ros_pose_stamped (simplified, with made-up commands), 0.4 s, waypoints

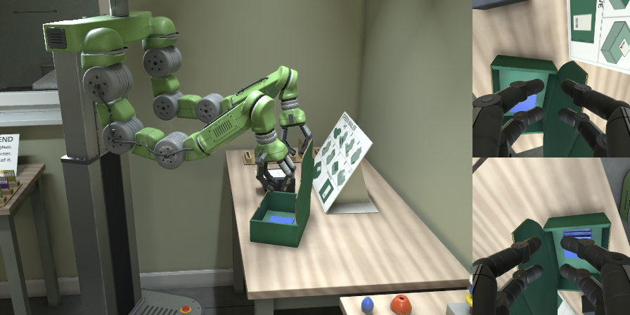R 607 -175 1004, 21 16 -96, -97 15 -19, 21, tips 18 -18 146, 18 18 146, -18 18 146, -18 -18 146. L 607 128 1008, 22 -14 -96, 97 16 20, 18, tips 18 18 146, 18 -16 146, -18 -16 146, -18 17 145. Base. Camera 897 -1545 1599, -28 90 -34, 96 29 -2
right_pose: {position: {x: 0.6068, y: -0.1747, z: 1.0038}, orientation: {x: -0.653, y: 0.746, z: -0.011, w: 0.133}}
right_gripper: {position: 0.0207}
right_thumb: {thumb_x: 0.0184, thumb_y: -0.0182, thumb_z: 0.1462}
right_index: {index_x: 0.0184, index_y: 0.0185, index_z: 0.1464}
right_middle: {middle_x: -0.0184, middle_y: 0.0178, middle_z: 0.1462}
right_ring: {ring_x: -0.0184, ring_y: -0.0181, ring_z: 0.1463}
left_pose: {position: {x: 0.6073, y: 0.1278, z: 1.0076}, orientation: {x: 0.648, y: 0.750, z: 0.020, w: 0.131}}
left_gripper: {position: 0.0181}
left_thumb: {thumb_x: 0.0185, thumb_y: 0.0181, thumb_z: 0.1457}
left_index: {index_x: 0.0184, index_y: -0.0160, index_z: 0.1458}
left_middle: {middle_x: -0.0184, middle_y: -0.0161, middle_z: 0.1456}
left_ring: {ring_x: -0.0184, ring_y: 0.0170, ring_z: 0.1454}
base: {forward: 0.0000, left: 0.0000, turn_left: 0.000}

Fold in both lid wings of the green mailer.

right_pose: {position: {x: 0.6635, y: -0.1764, z: 1.0133}, orientation: {x: -0.687, y: 0.713, z: -0.024, w: 0.136}}
right_gripper: {position: 0.0219}
right_thumb: {thumb_x: 0.0184, thumb_y: -0.0187, thumb_z: 0.1463}
right_index: {index_x: 0.0184, index_y: 0.0194, index_z: 0.1463}
right_middle: {middle_x: -0.0184, middle_y: 0.0186, middle_z: 0.1464}
right_ring: {ring_x: -0.0184, ring_y: -0.0191, ring_z: 0.1466}
left_pose: {position: {x: 0.6618, y: 0.1339, z: 1.0149}, orientation: {x: 0.682, y: 0.718, z: 0.027, w: 0.133}}
left_gripper: {position: 0.0219}
left_thumb: {thumb_x: 0.0185, thumb_y: 0.0188, thumb_z: 0.1464}
left_index: {index_x: 0.0184, index_y: -0.0192, index_z: 0.1465}
left_middle: {middle_x: -0.0184, middle_y: -0.0188, middle_z: 0.1463}
left_ring: {ring_x: -0.0184, ring_y: 0.0186, ring_z: 0.1461}
base: {forward: -0.0001, left: 0.0001, turn_left: 0.000}
